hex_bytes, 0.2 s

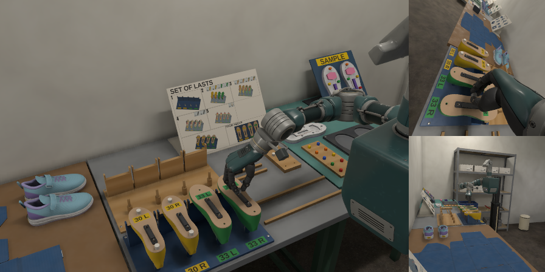R 84 713 838, -1 100 -1, -99 -1 -14, 5, tips 15 36 124, 24 55 126, 7 56 125, -10 43 55, -22 42 51. Base. Camera 880, -1 53 85, 100 3 0

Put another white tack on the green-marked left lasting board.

9D695380C8008037B2FFF800800800800800800800800800800800800800800800800800800
